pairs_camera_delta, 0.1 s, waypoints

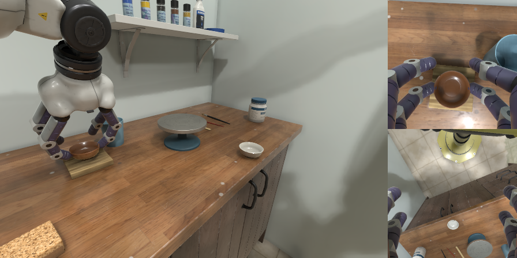R 344 -144 187, -3 92 39, -91 13 -39, 202, tips 29 -117 235, 29 116 235, -29 116 235, -29 -116 235. L -336 34 533, -38 68 62, 66 -27 70, 65, tips 29 45 234, 29 -45 234, -29 -47 235, -29 47 235. Camera 317, 3 -92 -38

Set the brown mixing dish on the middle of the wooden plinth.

R: position x=+0 y=+0 z=+0 index index_x=+0 index_y=+0 index_z=+0 middle middle_x=+0 middle_y=+0 middle_z=+0 | L: position x=+0 y=+6 z=+3 rotation rx=+0.1 ry=+0.9 rz=+0.4 grip=+8 thumb thumb_x=+0 thumb_y=+7 thumb_z=+0 index index_x=+0 index_y=-7 index_z=+0 middle middle_x=+0 middle_y=+16 middle_z=-5 ring ring_x=+0 ring_y=-16 ring_z=-5
